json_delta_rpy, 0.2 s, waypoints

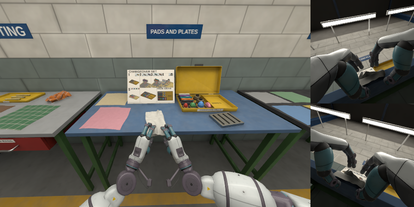R 709 -53 849, 91 37 -18, 16 8 98, 56, tips 21 20 153, 30 96 155, 5 96 155. L 709 20 852, 91 -37 -17, -16 7 -99, 68, tips 21 -14 153, 30 -103 154, 6 -102 154. Base. Camera 257 0 1301, 88 0 -48, 0 -100 0

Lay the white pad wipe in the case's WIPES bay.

{"right": {"position": {"x": 4.0, "y": 1.0, "z": 0.0}, "thumb": {"thumb_x": 0.2, "thumb_y": 0.3, "thumb_z": 0.0}, "index": {"index_x": 0.0, "index_y": -0.5, "index_z": 0.0}, "middle": {"middle_x": 0.0, "middle_y": -0.6, "middle_z": -0.1}}, "left": {"position": {"x": 4.0, "y": -1.0, "z": 0.0}, "rotation": {"roll": 0.0, "pitch": 0.1, "yaw": 0.0}, "grip": 0.58, "thumb": {"thumb_x": 0.1, "thumb_y": -0.1, "thumb_z": 0.0}, "index": {"index_x": 0.0, "index_y": -0.1, "index_z": 0.0}, "middle": {"middle_x": 0.0, "middle_y": -0.1, "middle_z": 0.0}}, "base": {"forward": 0.1, "left": 0.0, "turn_left": 0.0}}
